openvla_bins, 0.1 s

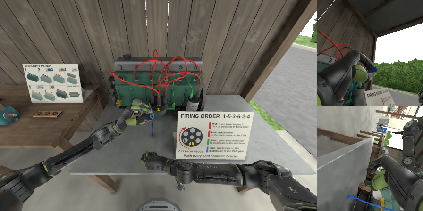R -48 277 591, -29 -16 94, -94 22 -26, 29, tips 15 24 125, 24 68 125, 6 69 126, -10 40 66, -22 39 59. L -36 39 429, 100 2 0, -2 98 19, 9, tips 15 -34 124, 24 -57 126, 7 -58 125, -10 -42 56, -22 -41 51. Base. Head 0 41. Camera 678, 0 -75 -66

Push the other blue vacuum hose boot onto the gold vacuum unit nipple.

128 128 128 128 128 128 78 128 128 128 128 128 128 128 128 128 128 128 128 128 128 128 113 128 128 128 128 128 0 128 128 128 128 128 128 128 128 128 128 128 128 128 128 128 128 128 128 128 128
